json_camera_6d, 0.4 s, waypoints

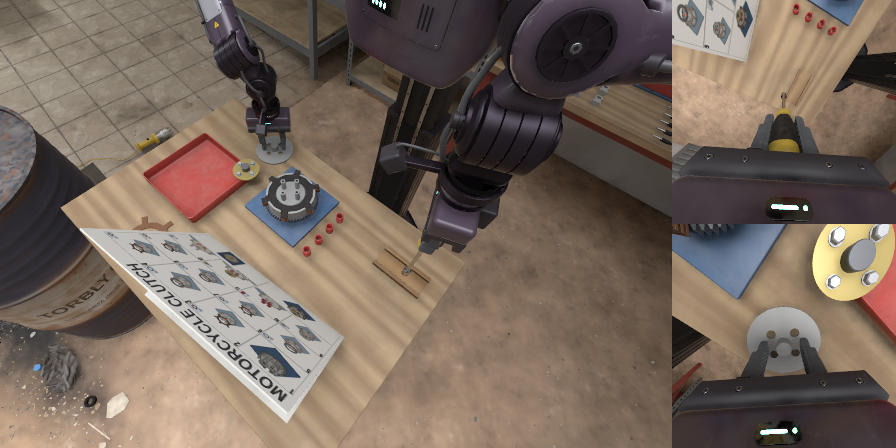R -182 -230 884, -4 47 88, -100 4 -7, 44. L 141 17 448, -3 47 88, 35 -82 45, 29. Base. Camera 1539, 4 -47 -88
{"right": {"position": [-0.182, -0.230, 0.884], "rotation": [0.070, 0.882, -0.466, -0.997, 0.041, -0.072], "gripper": 0.044}, "left": {"position": [0.141, 0.017, 0.448], "rotation": [-0.934, -0.327, 0.141, 0.355, -0.818, 0.453], "gripper": 0.029}, "base": [0.000, 0.000, 0.000]}

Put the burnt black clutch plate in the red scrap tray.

{"right": {"position": [-0.178, -0.250, 0.822], "rotation": [0.138, 0.874, -0.467, -0.990, 0.102, -0.102], "gripper": 0.030}, "left": {"position": [0.141, 0.016, 0.448], "rotation": [-0.934, -0.327, 0.141, 0.355, -0.818, 0.453], "gripper": 0.000}, "base": [0.000, 0.000, 0.000]}
